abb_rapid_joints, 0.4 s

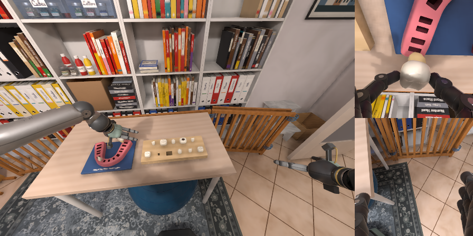R joints 22 135 -75 139 8 -16 -166, 356 -529 962, 67 -14 -73, -15 -99 5, 126, tips 0 -75 145, 23 74 147, 0 74 147, -23 74 147. L joints 85 54 -94 96 -62 -19 37, 638 301 872, 41 -2 -91, 4 100 -1, 38, tips 0 29 145, 23 -94 137, 0 -27 146, -23 -94 137. Torso joints 701. Base. Camera 137 -7 1440, 75 -5 -66, -7 -100 0
T_ROB_R: MoveAbsJ [21.5,134.5,-74.6,139.5,8.3,-15.6,-165.8], vmax, fine, tool0;
T_ROB_R: g_MoveTo 126.1;
T_ROB_R: Set_thumb [0.0,-75.3,145.1];
T_ROB_R: Set_index [23.0,73.6,146.7];
T_ROB_R: Set_middle [0.0,73.6,146.7];
T_ROB_R: Set_ring [-23.0,73.6,146.7];
T_ROB_L: MoveAbsJ [85.2,53.5,-94.4,96.5,-62.4,-18.8,36.6], vmax, fine, tool0;
T_ROB_L: g_MoveTo 38.4;
T_ROB_L: Set_thumb [0.0,29.5,145.0];
T_ROB_L: Set_index [23.0,-93.7,136.8];
T_ROB_L: Set_middle [0.0,-26.6,146.3];
T_ROB_L: Set_ring [-23.0,-93.7,136.8];
Set_torso [700.5];
Set_base [0.0,0.0,0.0];

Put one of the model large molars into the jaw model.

T_ROB_L: MoveAbsJ [82.3,52.8,-95.1,94.4,-58.9,-19.9,34.4], vmax, fine, tool0;
T_ROB_L: g_MoveTo 23.7;
T_ROB_L: Set_thumb [0.0,25.3,144.1];
T_ROB_L: Set_index [23.0,-94.1,136.7];
T_ROB_L: Set_middle [0.0,-20.2,144.9];
T_ROB_L: Set_ring [-23.0,-94.1,136.7];
